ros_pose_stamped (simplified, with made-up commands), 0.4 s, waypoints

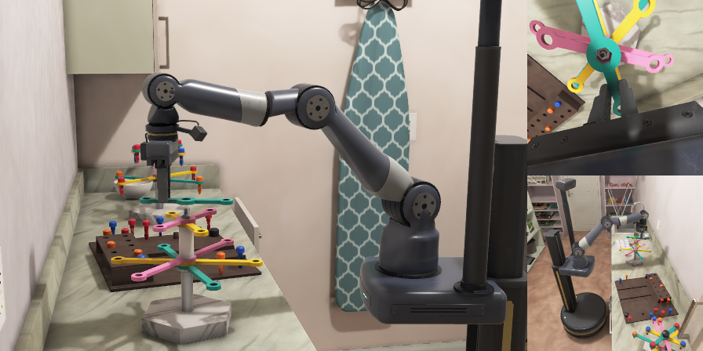R 630 221 295, 0 1 -100, 5 100 1, 15. Base. Camera 415 1727 633, 0 -98 -19, -100 0 0
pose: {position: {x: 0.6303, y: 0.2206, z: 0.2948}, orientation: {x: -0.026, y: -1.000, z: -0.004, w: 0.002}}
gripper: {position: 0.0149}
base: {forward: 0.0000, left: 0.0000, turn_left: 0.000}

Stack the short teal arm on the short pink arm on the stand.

pose: {position: {x: 0.6319, y: 0.2181, z: 0.2907}, orientation: {x: -0.026, y: -1.000, z: -0.003, w: 0.002}}
gripper: {position: 0.0000}
base: {forward: 0.0000, left: -0.0001, turn_left: 0.000}
